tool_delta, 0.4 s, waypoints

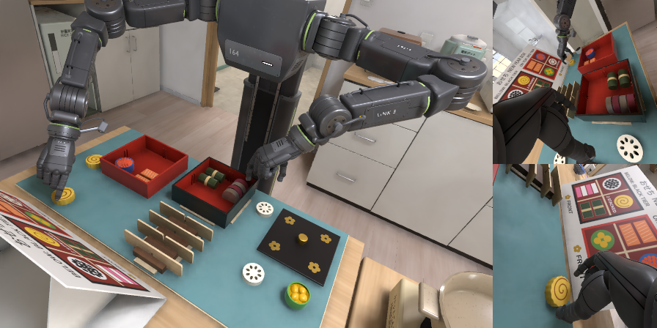R -358 512 512, -25 97 -7, 28 0 -96, 37, tips 13 5 105, 12 73 106, 5 37 62, -9 34 55, -18 34 49. L 113 410 520, 0 100 0, 99 0 15, 43, tips 13 -1 104, 13 -77 106, 5 -37 62, -9 -33 55, -18 -33 50. Base. Camera 1281, 10 59 80, 99 -17 0

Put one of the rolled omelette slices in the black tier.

R506500524500499501499t500500500i500499500m500500500r500500499l500500500 L500500500t500500500i500500500m500500500l500500500 B500500500
